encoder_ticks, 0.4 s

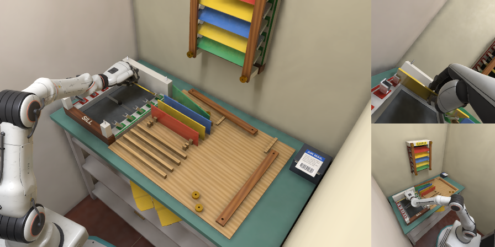R joints -15 26 98 -121 37 114, 846 91 96, 54 -18 -83, 80 -20 56, 0, tips 21 57 176, 35 77 178, 7 77 178, -14 60 80, -31 60 72. Torso joints 347. Base. Camera -129 -638 1034, 64 28 -72, 42 -91 2
1879,2346,3164,671,2466,3350,0,21,57,176,35,77,178,7,77,178,-14,60,80,-31,60,72,347,0,0,2048

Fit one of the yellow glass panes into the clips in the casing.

1875,2326,3176,686,2464,3334,0,26,91,160,29,58,170,7,61,169,-15,61,79,-31,60,72,347,0,0,2048
